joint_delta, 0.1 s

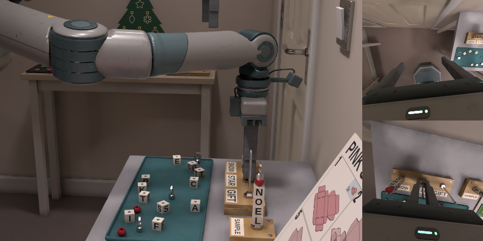R joints 76 46 -76 66 -100 90 -153, 716 -451 49, 0 0 -100, -14 -99 0, 17. L joints 109 7 -94 63 108 -97 57, 690 -3 314, 0 0 -100, 0 -100 0, 128. Torso joints 651. Camera 485 -1440 468, 8 95 -29, 100 -9 0

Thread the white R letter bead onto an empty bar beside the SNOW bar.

R499499500498500499499511 L500499500498500500499500
